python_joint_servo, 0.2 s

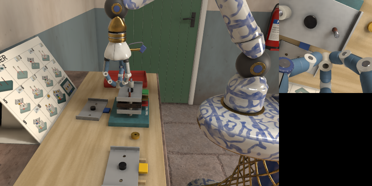R joints 5 25 13 91 -6 64 -71, 537 41 167, -1 0 -100, 16 99 0, 14, tips 0 -14 146, 13 7 146, -14 8 146. Torso joints 526. Base. Camera 440 758 487, 3 -89 -45, -100 -4 2
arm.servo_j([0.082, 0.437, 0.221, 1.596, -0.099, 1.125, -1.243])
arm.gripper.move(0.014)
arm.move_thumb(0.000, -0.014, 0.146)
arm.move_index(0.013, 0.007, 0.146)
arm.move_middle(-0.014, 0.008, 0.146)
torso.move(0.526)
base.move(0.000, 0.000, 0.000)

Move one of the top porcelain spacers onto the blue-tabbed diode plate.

arm.servo_j([0.079, 0.597, 0.228, 1.416, -0.144, 1.146, -1.339])
arm.gripper.move(0.000)
arm.move_thumb(0.000, -0.006, 0.143)
arm.move_index(0.003, 0.002, 0.141)
arm.move_middle(-0.003, 0.002, 0.141)
